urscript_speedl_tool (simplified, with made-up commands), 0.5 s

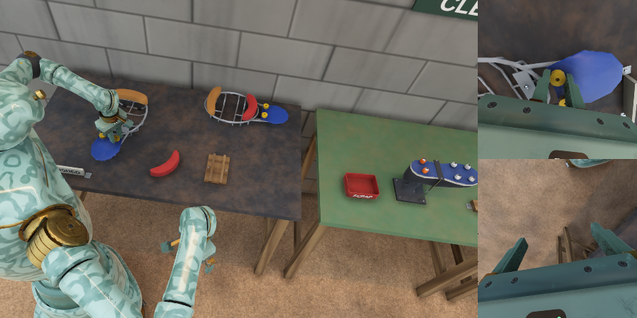R -15 1012 382, -1 100 0, -63 0 78, 110. L -370 1141 895, -1 100 0, -64 0 -77, 25. Base. Camera 1218, 9 81 58, 99 -11 0

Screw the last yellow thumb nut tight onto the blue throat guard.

right: speedl(in_tool([0.000, 0.000, 0.000, 0.00, 0.00, 0.00]), a=5)
right: rq_move(0)
left: speedl(in_tool([0.000, 0.000, -0.001, 0.00, 0.00, -0.23]), a=5)
left: rq_move(173)
set_base([0.000, 0.000, 0.000])
